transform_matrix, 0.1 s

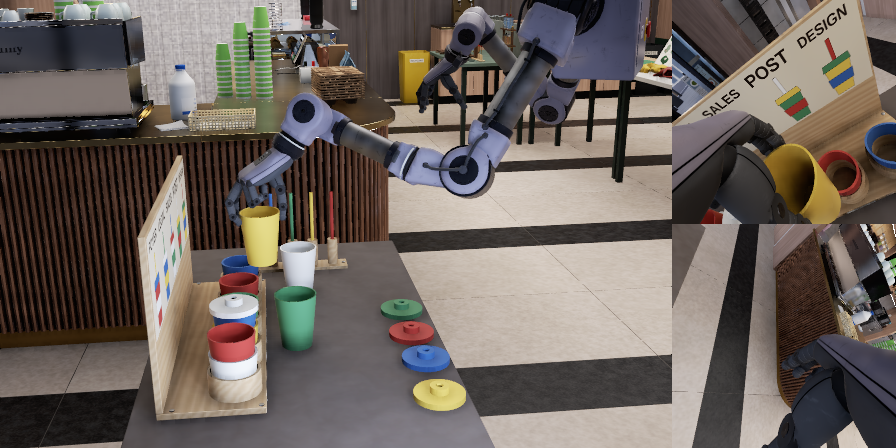R 420 -300 335, -12 -29 -95, 99 -8 -10, 96, tips 15 -12 123, 26 105 124, 5 106 125, -16 106 122, -40 102 103. L 557 454 228, -1 0 -100, -81 -59 1, 71, tips 15 -4 125, 24 -90 126, 5 -90 125, -12 -43 56, -28 -40 51. Base. Camera -201 1726 670, 40 -86 -30, -91 -42 -2
right matrix: 0.051 0.991 -0.124 0.420 0.954 -0.085 -0.287 -0.300 -0.295 -0.104 -0.950 0.335; gripper: 0.096; thumb: 0.015 -0.012 0.123; index: 0.026 0.105 0.124; middle: 0.005 0.106 0.125; ring: -0.016 0.106 0.122; little: -0.040 0.102 0.103
left matrix: 0.593 -0.805 -0.009 0.557 -0.805 -0.593 -0.002 0.454 -0.004 0.009 -1.000 0.228; gripper: 0.071; thumb: 0.015 -0.004 0.125; index: 0.024 -0.090 0.126; middle: 0.005 -0.090 0.125; ring: -0.012 -0.043 0.056; little: -0.028 -0.040 0.051
base: 0.000 0.000 0.000

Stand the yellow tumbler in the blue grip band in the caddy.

right matrix: 0.051 0.991 -0.125 0.421 0.955 -0.085 -0.286 -0.299 -0.293 -0.104 -0.950 0.335
left matrix: 0.513 -0.858 0.002 0.597 -0.858 -0.513 0.002 0.420 0.000 -0.003 -1.000 0.221; gripper: 0.056; thumb: 0.016 -0.014 0.125; index: 0.024 -0.086 0.126; middle: 0.005 -0.084 0.125; little: -0.027 -0.040 0.051
